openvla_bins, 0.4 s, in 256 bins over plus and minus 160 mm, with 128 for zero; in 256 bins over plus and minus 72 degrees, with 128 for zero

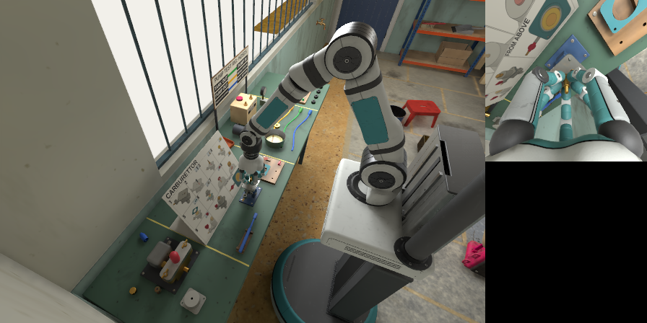R 35 76 1051, 2 69 73, 83 40 -39, 17, tips 0 -16 146, 15 -5 146, 10 13 146, -10 13 147, -15 -5 146. Base. Camera 935, -1 -68 -73

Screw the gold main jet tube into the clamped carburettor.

128 128 128 128 128 128 10 128 133 128 125 129 128 126 125 128 130 125 128 132 129 128 128 128 128
